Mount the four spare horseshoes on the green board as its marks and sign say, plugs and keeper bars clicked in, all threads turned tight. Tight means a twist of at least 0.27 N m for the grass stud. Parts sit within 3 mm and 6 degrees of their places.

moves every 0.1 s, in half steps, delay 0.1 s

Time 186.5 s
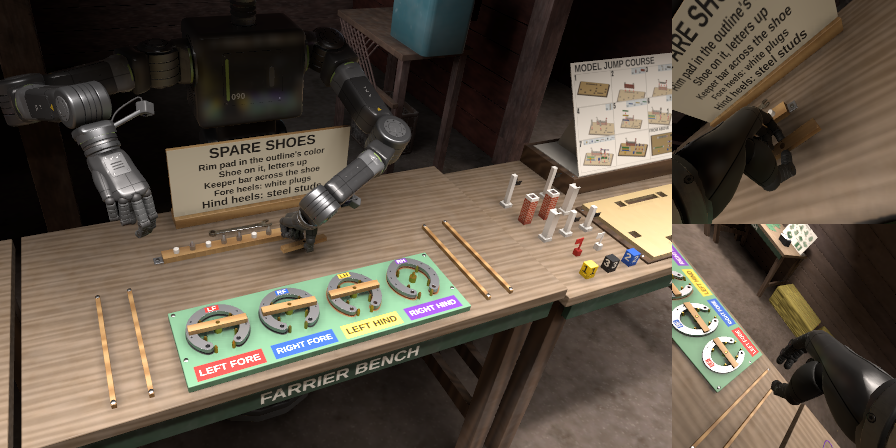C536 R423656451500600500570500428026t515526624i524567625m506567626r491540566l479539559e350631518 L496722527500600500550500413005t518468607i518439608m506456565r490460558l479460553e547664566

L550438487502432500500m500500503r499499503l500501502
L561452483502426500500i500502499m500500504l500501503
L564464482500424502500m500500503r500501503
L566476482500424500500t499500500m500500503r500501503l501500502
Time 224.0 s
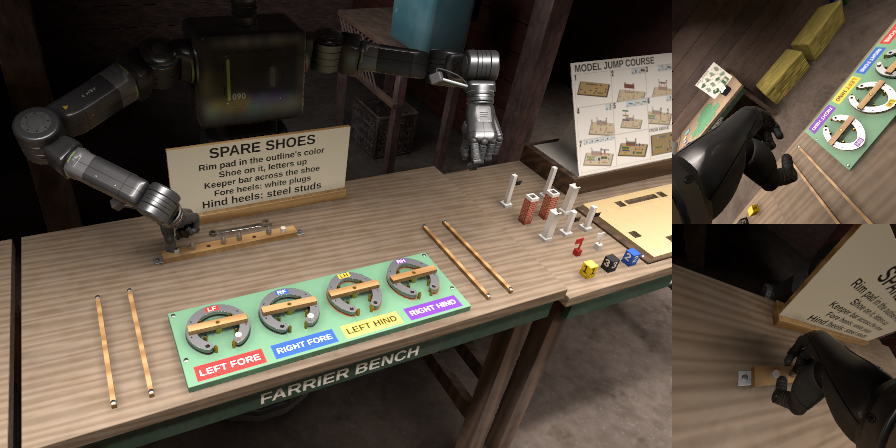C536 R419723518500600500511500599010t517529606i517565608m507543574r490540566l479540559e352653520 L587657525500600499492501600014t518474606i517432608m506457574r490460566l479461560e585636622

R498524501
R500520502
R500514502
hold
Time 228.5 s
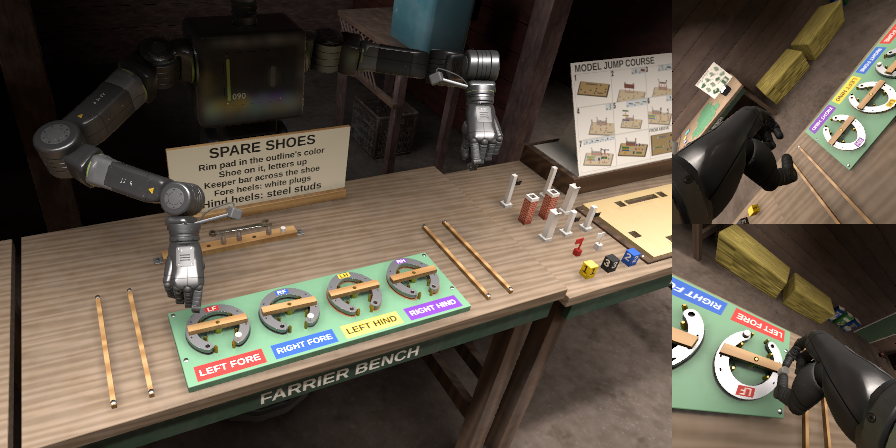C536 R445711455501600501510501401002t517534606i518558608m507545563r490542556l478542551e369656511 L587657525500600499492501600014t518474606i517432608m506457574r490460566l479461560e585636622

R524524442500564502500
R519530455500552502500
R510532474500538502500
R503526488500524502500
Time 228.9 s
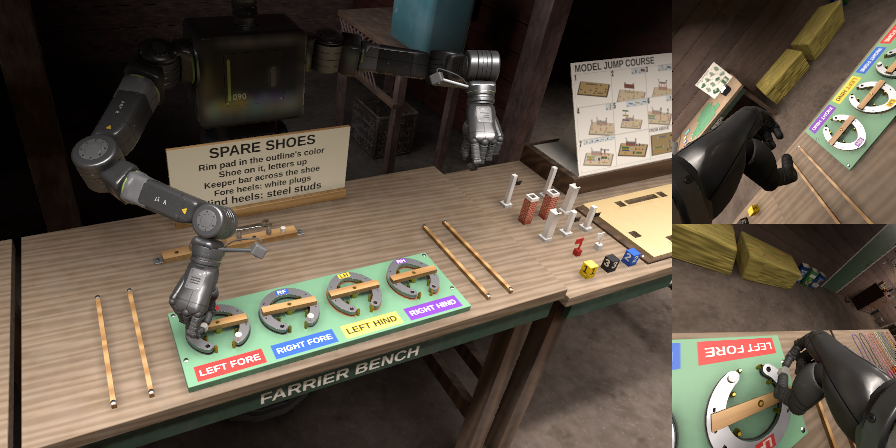C536 R450716443500600501466501406002t517534606i518558608m507545563r490542556l478542551e389660506 L588657525500600499492501600014t518474606i517432608m506457574r490460566l479461560e585636622

hold
hold
hold
R498510501498500500500
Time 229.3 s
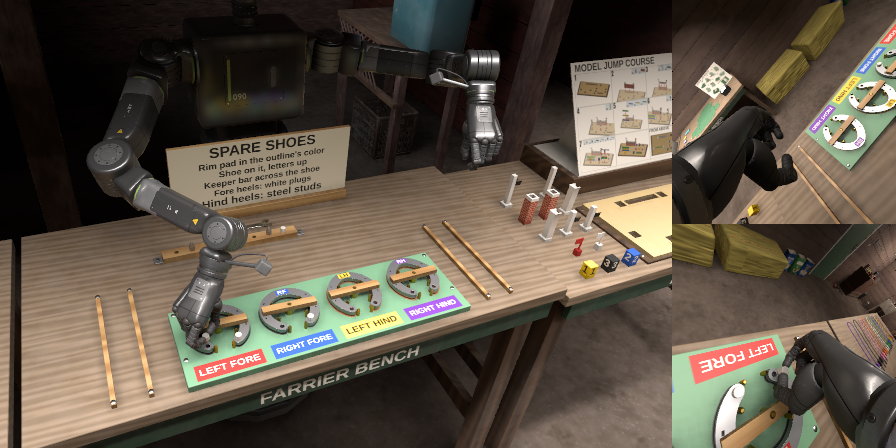C536 R451719441500600501456500410002t517534606i518558608m507545563r490542556l478542551e395661506 L588657525500600499492501600014t518474606i517432608m506457574r490460566l479461560e585636623

R500518502
R500522502
R498518501
hold
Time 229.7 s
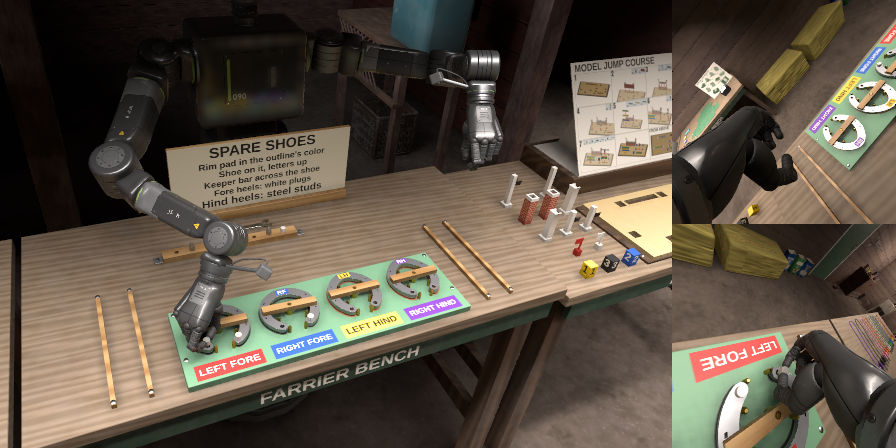C536 R451723441500600500456500410002t517534606i518558608m507545563r490542556l478542551e395663506 L588657525499600499492501600014t518474606i517432608m506457574r490460566l479461560e585636622

R498504501
hold
hold
hold
Rt502513494i503486491m500500501l501500501
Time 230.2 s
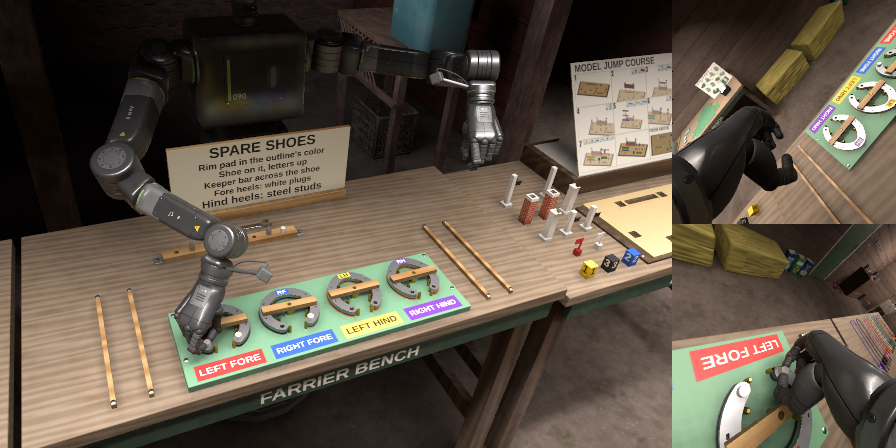C536 R451724441500600500456500410002t518534606i518558608m507545563r490542556l478542551e396664507 L588657525499600499492501600014t518474606i517432608m506457574r490460566l479461560e585636623

R498500501t503521488i505479485r500501501
Rt504524485i506477482r500501500
R500502502t504525483i506476481
R499510504500500498500m500500499l500500499
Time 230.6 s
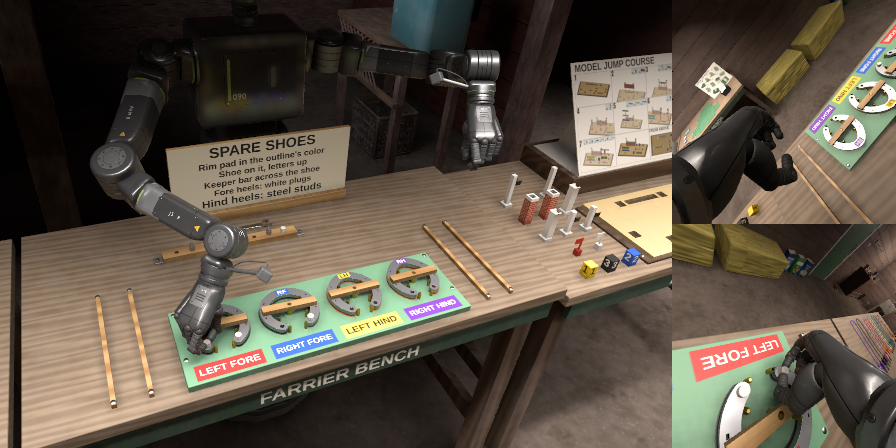C536 R451724441500600500456500410002t518534606i518558608m507545563r490543557l479542552e396664507 L588657525499600499492501600014t518474606i517432608m506457574r490460566l479461560e585636622

R499520504
R497528505
R496536507
R494540507
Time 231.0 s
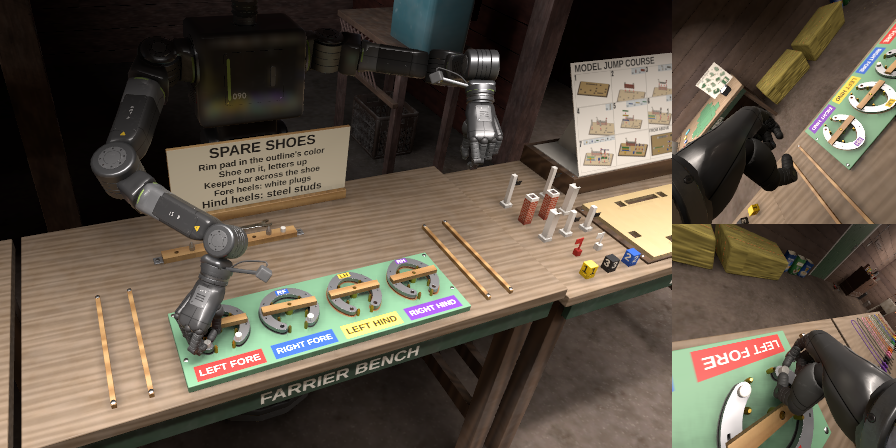C536 R451725441501600499456499410002t518535606i518558608m507545563r490543556l478542551e396664507 L588656526499600499492501600014t518474606i517432608m506457574r490460566l479461560e585636622

R496542507
Ri506474484
R495538505
R495528503
R495518503
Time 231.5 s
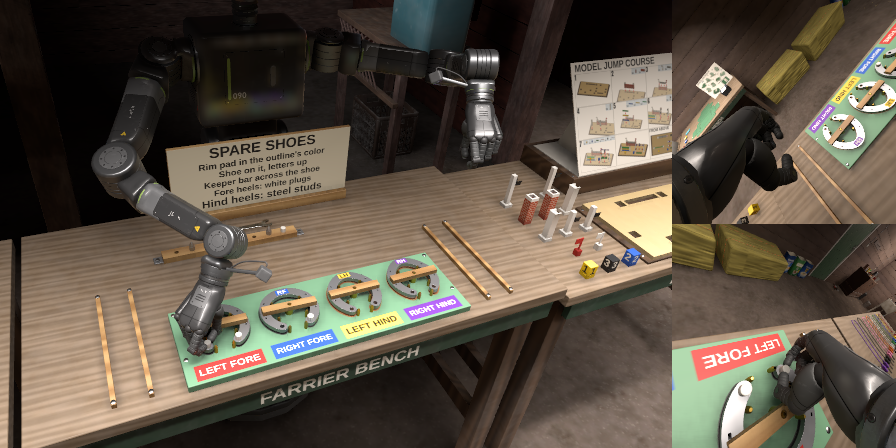C536 R451725441501600498456499410002t518535604i518560606m507545563r490543556l478542551e396665507 L587656526500600499492501600014t518474606i517432608m506457574r490460566l479461560e585636622

R496510501
R498504501
R498502501
R498504501
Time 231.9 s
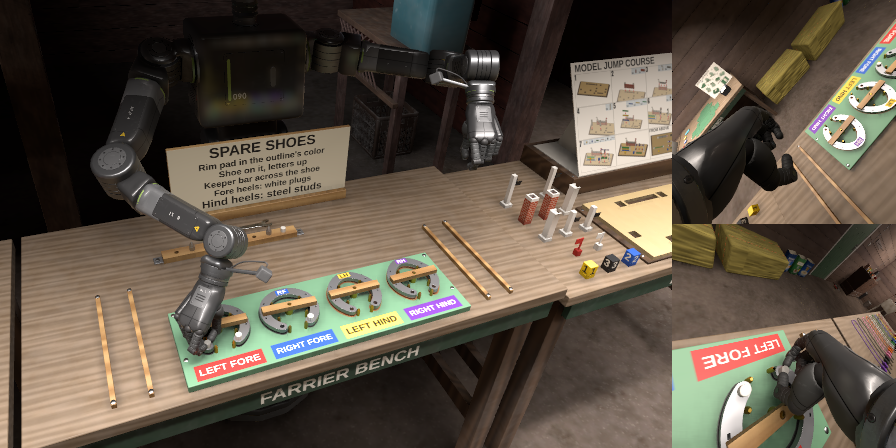C536 R451725441501600499456500410002t518535606i518559608m507545563r490543556l478542551e396665507 L588657525500600499492501600014t518474606i517432608m506457574r490460566l479461560e585636622

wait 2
R498502501
R498498501
R498494501t503525482i506475481e501490496
R498492501
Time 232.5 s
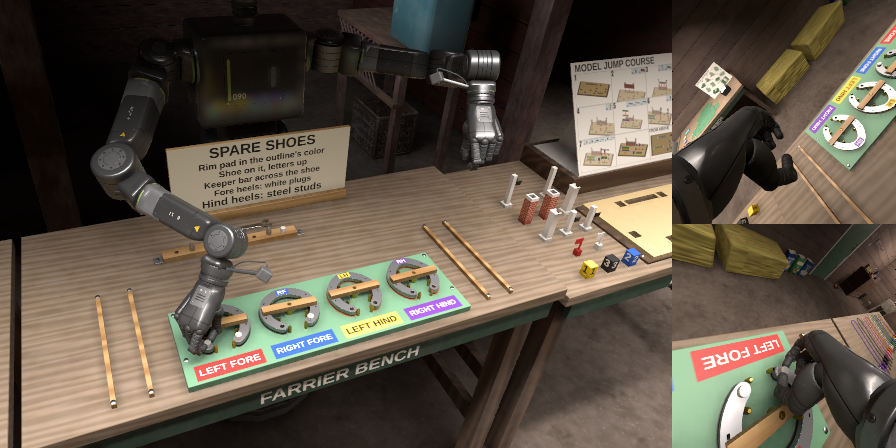C536 R451724441500600500456500410002t518535607i518558608m507545563r490543556l478542551e396664507 L588657525499600499492501600014t518474606i517432608m506457574r490460566l479461560e585636622

hold
hold
hold
hold
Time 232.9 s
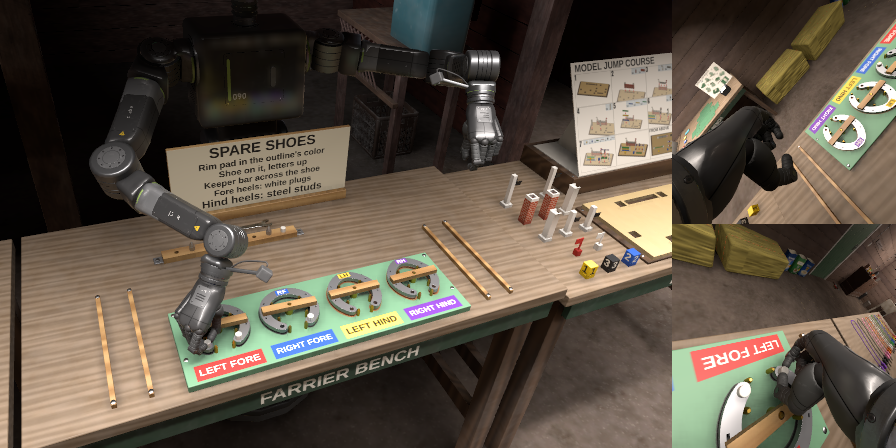C536 R451724441500600500456500410002t518535607i518558609m507545563r490543556l478542551e396663507 L588657525500600499492501600014t518474606i517432608m506457574r490460566l479461560e585636623

R498498501t503520487i505480486
R498500501t501508496i502493496
Rt500499500i500501500
R500496500
R498488500t500498500i499502500
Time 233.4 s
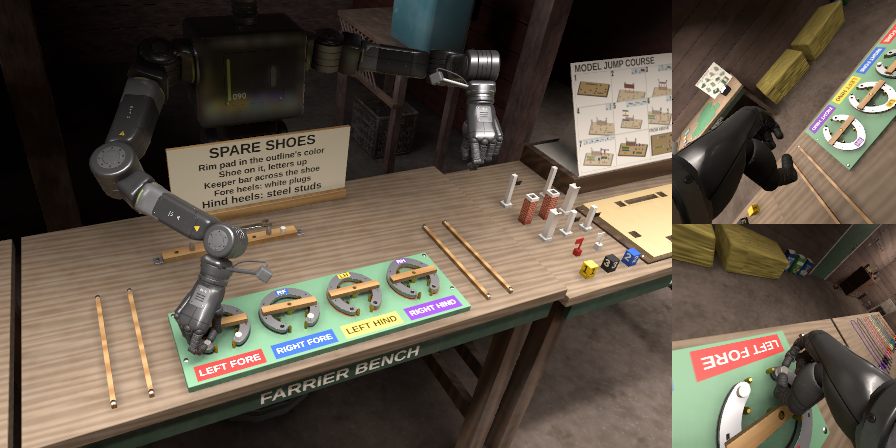C536 R451724441500600500456500410003t518534607i519558609m507545563r490543556l478542551e396663507 L588657525500600499492501600014t518474606i517432608m506457574r490460566l479461560e585636623

R498474501500498500500t500497500i499502500
R498456508500490500500t500494499i499506499m500500502r500499501l500499501
R502444517500480500500t500497499m500499506r500498504
R509444539500466500500i500503499r500499504l501498505
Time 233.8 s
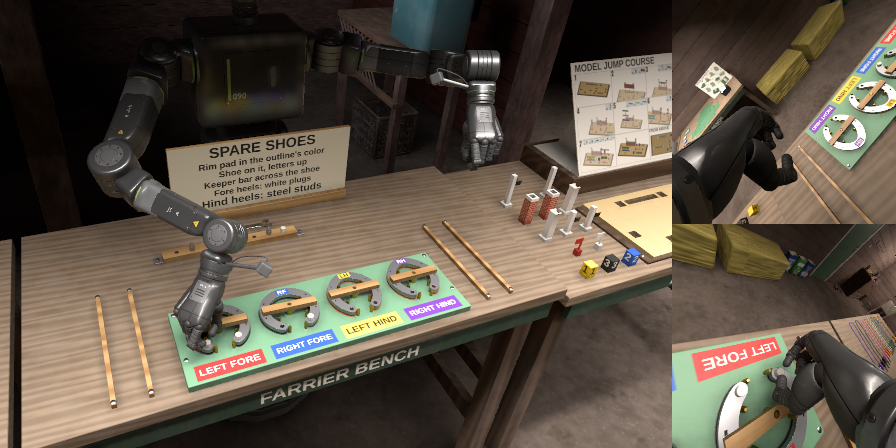C536 R452720441500600500458500409008t518530607i518562609m507545563r490542557l478541551e394662506 L588657525499600499492501600014t518474606i517432608m506457574r490460566l479461560e585636623

R516450565500454500500t500501500m500500506r500498504
R523462587500440500500m499500506r500499505l500499503e435484507
R525472602500428500500r500499505l500500502e432484511
R528484607500418500500m500500503r500501503l500500502e435486514
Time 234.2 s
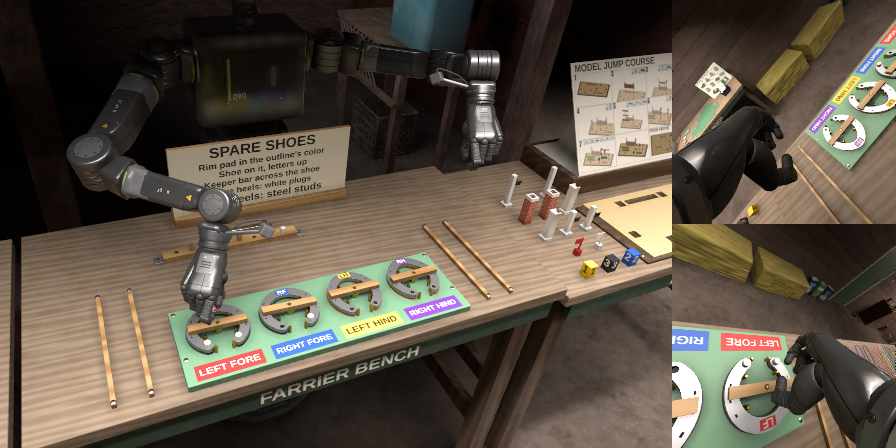C536 R455710453500600499487499401011t518529606i518565608m507544571r490540562l479539556e383658507 L588657525499600499492501600014t518474606i517432608m506457574r490460566l479461560e585636623

R529492605502416500500r500500502e443488515
R528498599502416500500m500500501r500500501l500500502e451490515
R527500597502414499500e458490515
R525502594502412499500e465486510
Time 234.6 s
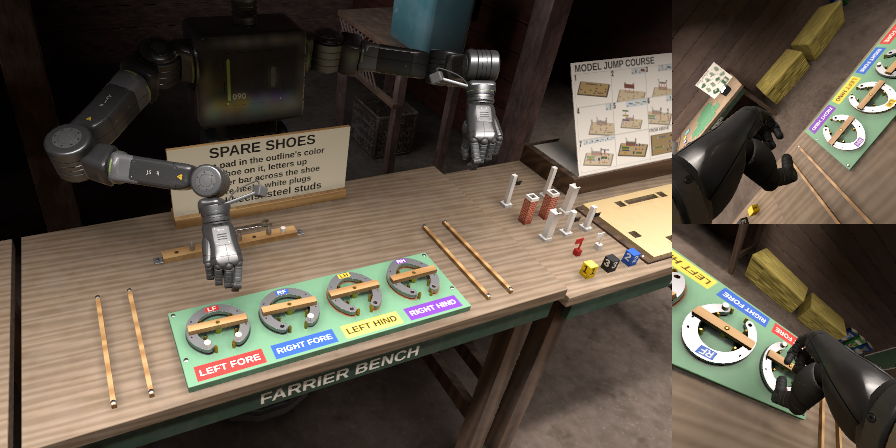C536 R461708473500600499542499409010t518529606i518565608m506544574r490540566l478539558e372656509 L588656525500600499492501600014t518474606i517432608m506457574r490460566l479461560e585636622

R526500592500412498500l501500501
R526500590500414500500
R524498590500414500500
R525498588502414500500
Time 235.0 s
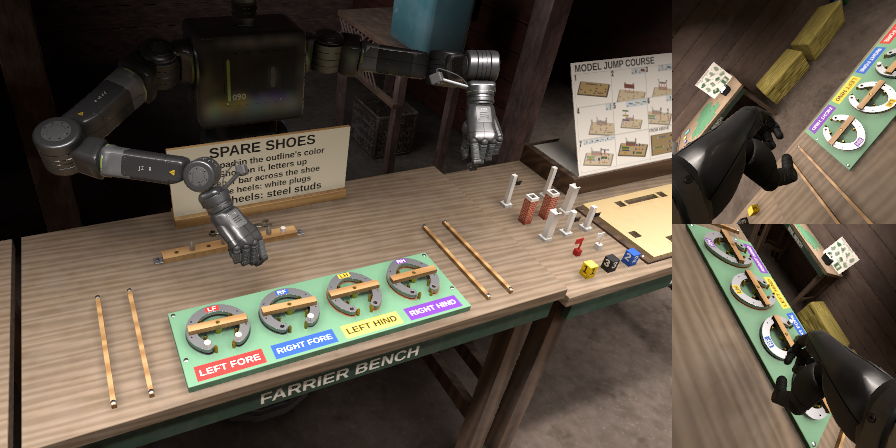C536 R466708492500600499586500449010t518529606i518565608m506543574r490540566l479539559e367653511 L587657525500600499492501600014t518474606i517432608m506457574r490460566l479461560e585636622

R526498590502412499500
R528498591502414499500
R527500595500414498500
R529500597500414500500e558502479
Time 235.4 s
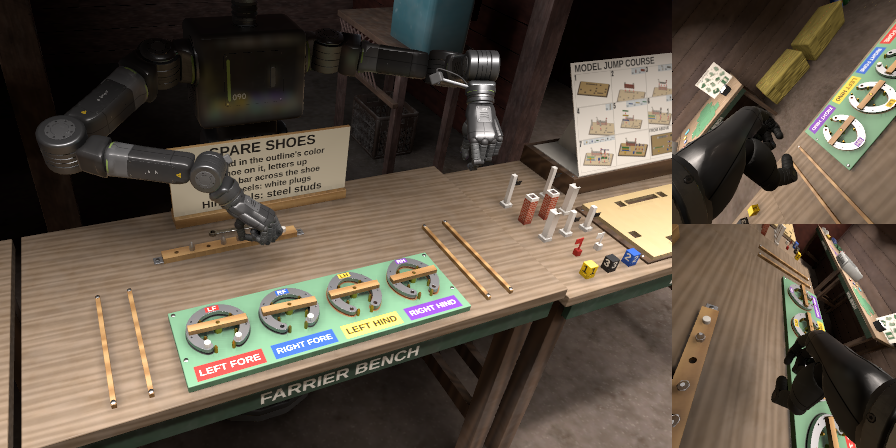C536 R471708510500600499600500506010t518529606i518565608m506543574r490540566l479539559e370652509 L588657525500600499492501600014t518474606i517432608m506457574r490460566l479461560e585636622

R528504601500416500500
R529510605502418500500
R530518608502422500500
R527528597500432500500
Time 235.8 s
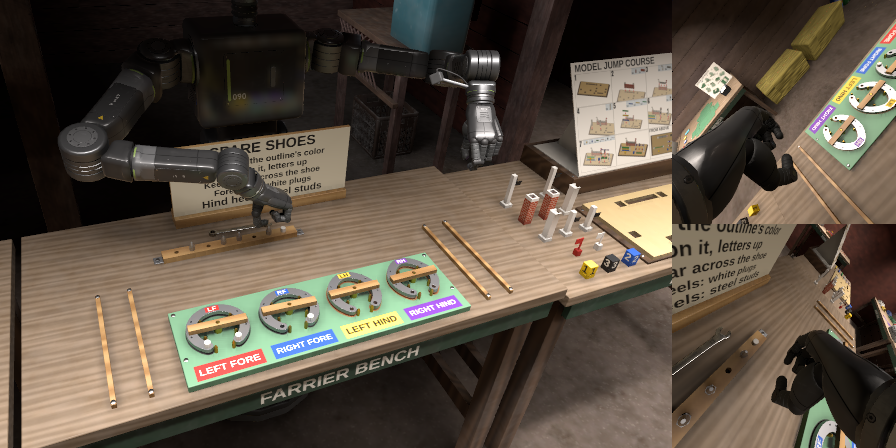C536 R477709530500600499579500561010t518529606i518565608m506543574r490540566l479539559e383654505 L588657525500600499492501600014t518474606i517432608m506457574r490460566l479461560e585636622

R521540579500444500500
R512546552500460500500
R506544528500474500500
R500526510500486498500
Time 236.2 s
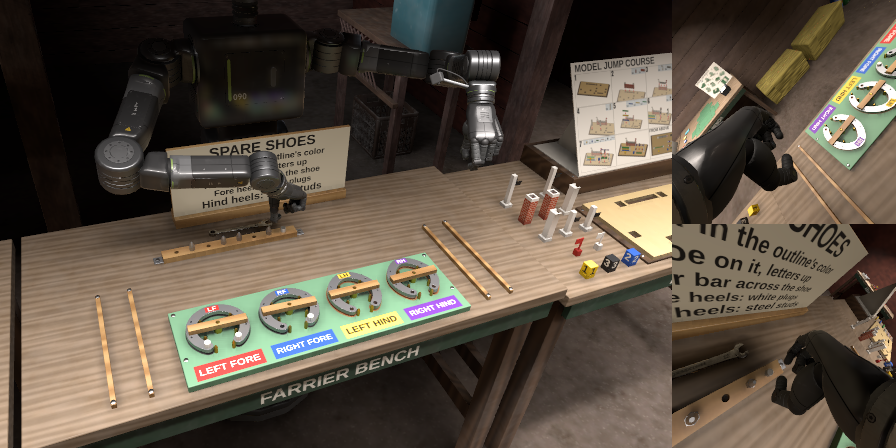C536 R482717546500600500549500587010t518529606i518565608m506543574r490540566l479539559e399660505 L588657525499600499492501600014t518474606i517432608m506457574r490460566l479461560e585636622

R497510503
hold
hold
hold
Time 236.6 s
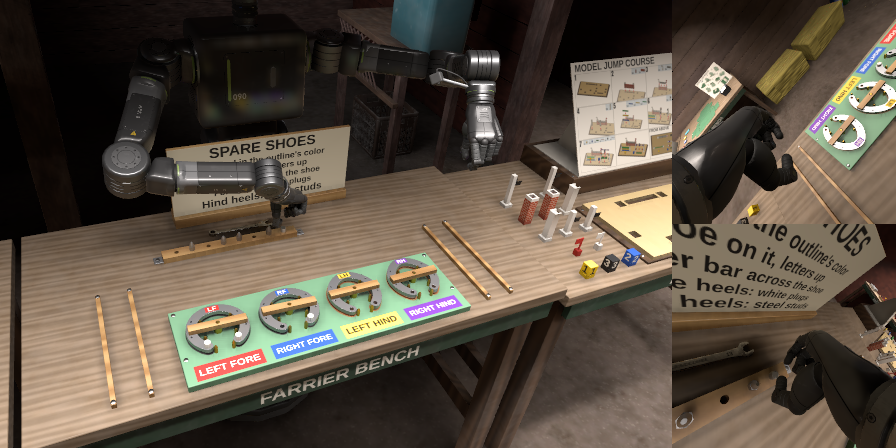C536 R483720547501600500543500590010t518529606i518565608m506543574r490540566l479539559e400662506 L588657525500600499492501600014t518474606i517432608m506457574r490460566l479461560e585636622

R498504500e504494499
R498512500500500502500
R496516499
R496520499500502502500
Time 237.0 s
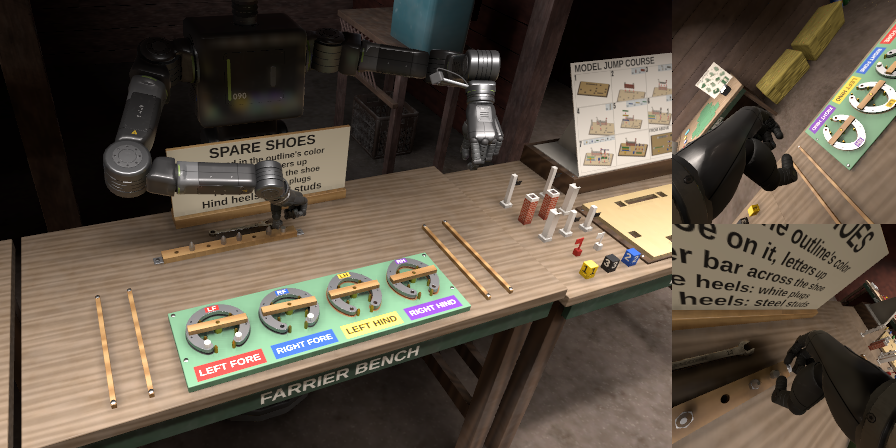C536 R483722547500600500543500590010t518529606i518565608m506543574r490540566l479539559e401662506 L588657525499600499492501600014t518474606i517432608m506457574r490460566l479461560e585636622

R496522499
R496524501
R498520501
R498514501
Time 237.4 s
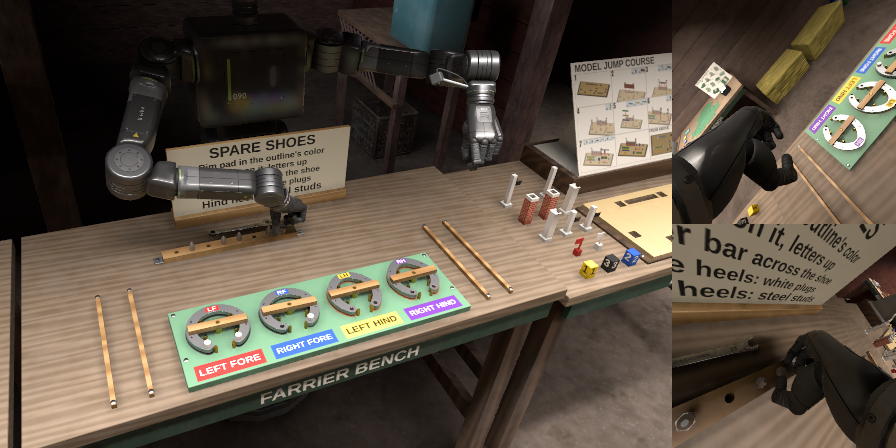C536 R482727547499600500544501590010t518529606i518565608m506543574r490540566l479539559e401664507 L588657525499600499492501600014t518474606i517432608m506457574r490460566l479461560e585636622

hold
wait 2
Rt500503500i500497500
R498498500t500505500i501495500
hold
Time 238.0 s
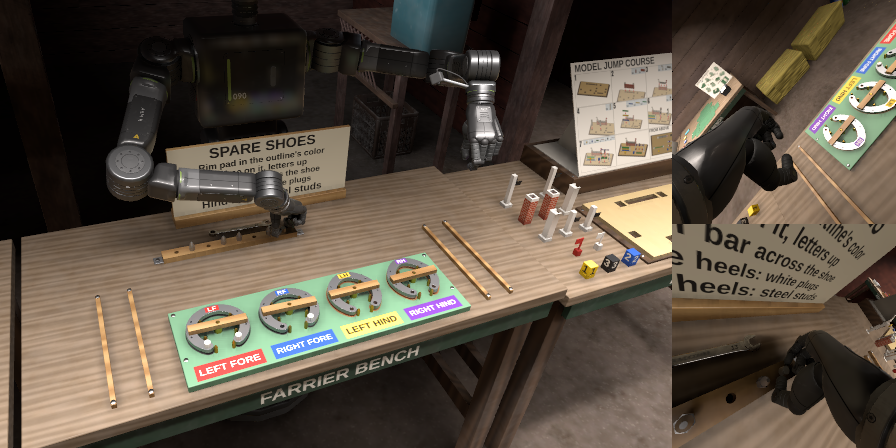C536 R482728547499600500544501590009t518530606i518564608m506543574r490540566l479539559e401665507 L588657525499600499492501600014t518474606i517432608m506457574r490460566l479461560e585636622

Ri501495500
Ri500495500
Rt500498499i500499499
Rt500501498i500497498m500500499r500500498l500500499
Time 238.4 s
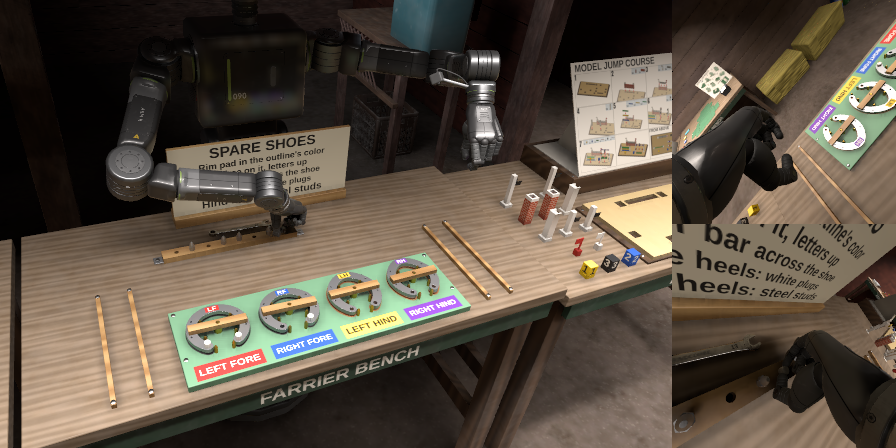C536 R482728546499600500544501590003t518534607i519559608m506543574r490540566l479539559e401665507 L588657525499600499492501600014t518474606i517432608m506457574r490460566l479461560e585636622

Rt501505497i501495496m500500497r500500497l500500497
Rt501507497i501494497r500500497
Ri501492497m500500497r500500497l501500497
R498496501t500506498m500500497r500500497
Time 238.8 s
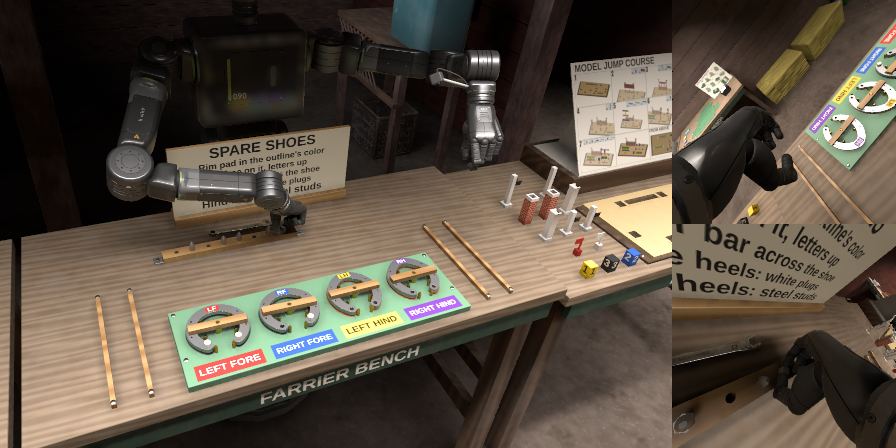C536 R482728547499600500544501590002t518534605i519559607m506543572r490540564l479539557e401665507 L588657525499600499492501600014t518474606i517432608m506457574r490460566l479461560e585636622

R498486501t500505498i501493497m500500497r500500497l501501498
R498474500i501494497m500500497r500500497l500500498
R498456500500502500500t500502499i501496498m500500497l500500498
R497444495500508500500m500500497r500501498l500501498
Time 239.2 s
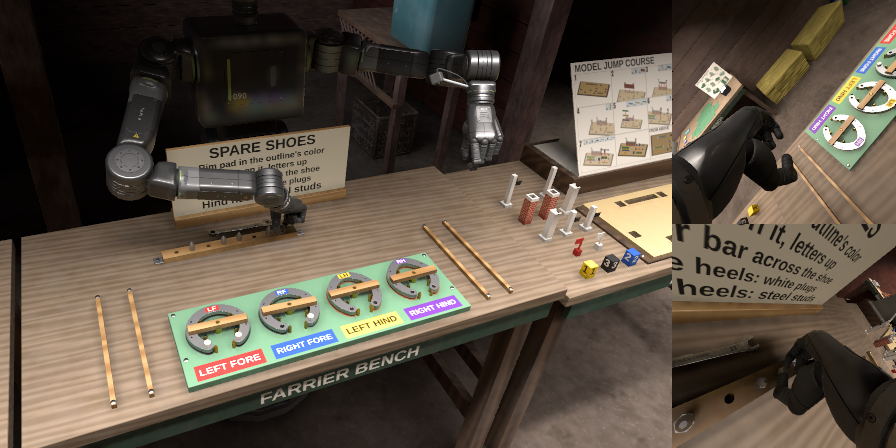C536 R482726547499600499544501590002t518534606i518558608m506544568r491540560l479540554e401664507 L588657525499600499492501600014t518474606i517432608m506457574r490460566l479461560e585636622

R499440479500524500500m500501498
R499444459500542500500
R500456436500558500500r499502499l500501500e453466491
R502466420500568498500
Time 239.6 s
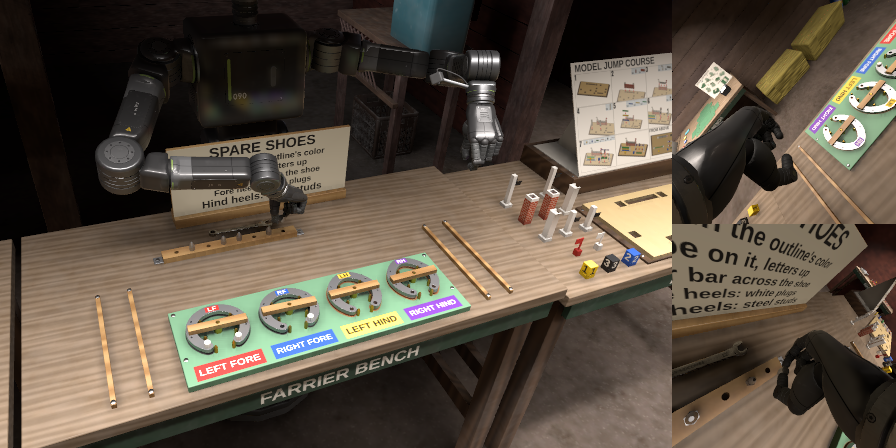C536 R483715542499600499557501582002t518534606i519558608m506544565r491541558l479541552e397659505 L588657525499600499492501600014t518474606i517432608m506457574r490460566l479461560e585636622

R503478415500574498500i501496497m500500499
R503486418500576500500t500503499
R503492425498576500500i501495497r500501499l500500499
R503494427498578500500t500504499m500500499
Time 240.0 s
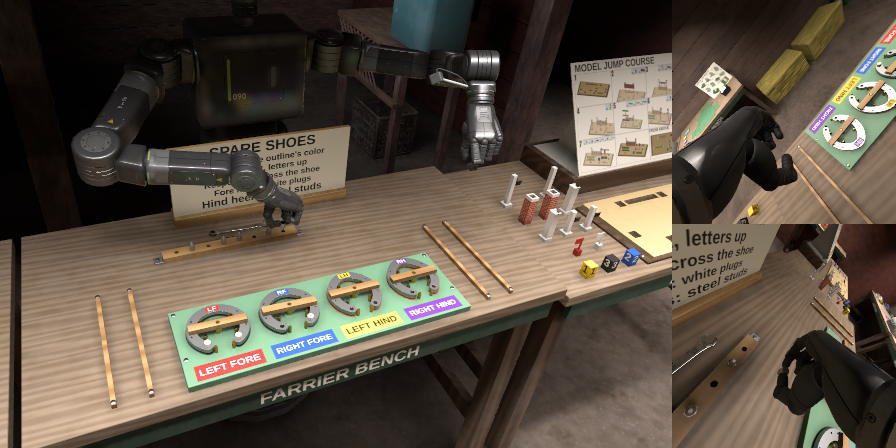C536 R484710526499600500589501545003t518534606i519558608m506544564r490542558l479542552e387654504 L587657525500600499492501600014t518474606i517432608m506457574r490460566l479461560e585636622

R502496431498578500500t501505498i501494496
R501498433500578500500t501506498i501493496r500500499
R501500434500578500500t501506497i501492496
R502500437498578500500m500501499
